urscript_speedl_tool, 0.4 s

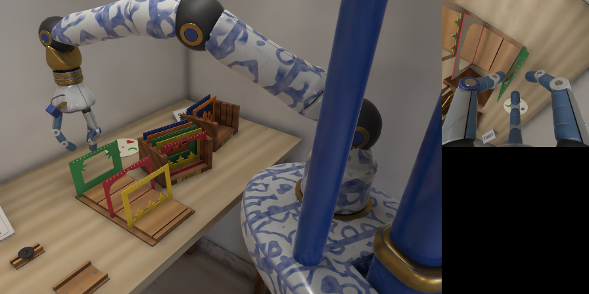R -310 452 762, 9 99 -7, -80 11 58, 40, tips 0 -28 147, 24 14 147, -24 13 147. Base. Camera 1386, 2 51 86, 100 -4 0

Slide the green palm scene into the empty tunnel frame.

speedl(in_tool([0.000, -0.001, 0.036, 0.00, 0.00, 0.00]), a=5)
rq_move(203)
set_thumb([0.000, 0.017, 0.000])
set_index([-0.010, -0.007, -0.001])
set_middle([0.013, -0.008, 0.000])
set_base([0.000, 0.000, 0.000])
